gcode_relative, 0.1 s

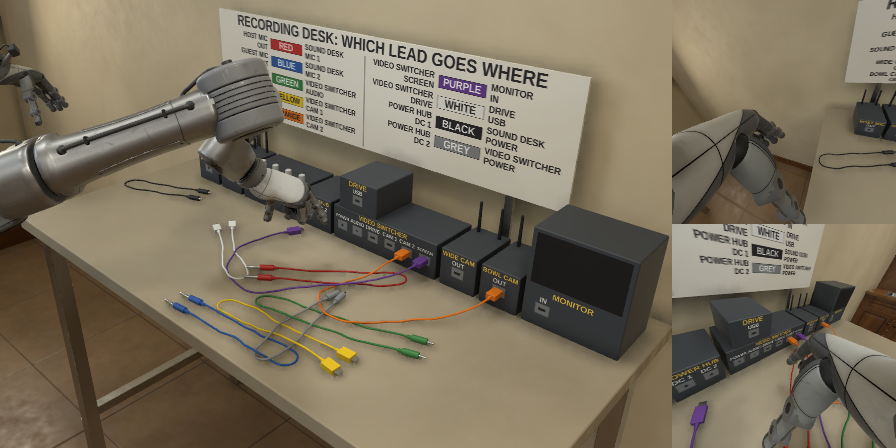R 668 -261 978, 37 22 -90, 52 -86 0, 73, tips 9 -9 133, 16 112 134, 7 47 80, -11 43 71. L 501 438 1093, 27 -32 -91, -77 -64 0, 104, tips 9 10 133, 25 -112 135, 6 -113 135, -11 -113 131. Base. Camera -208 -1187 1609, 65 61 -45, 68 -73 0

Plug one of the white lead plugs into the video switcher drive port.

T1 G91 G1 X-1.1 Y11.3 Z-2.0 A0.0 B0.0 C1.5 S62.5
T1 M100 (thumb) 0.0 3.9 0.0
T1 M100 (index) 0.0 -3.8 0.0
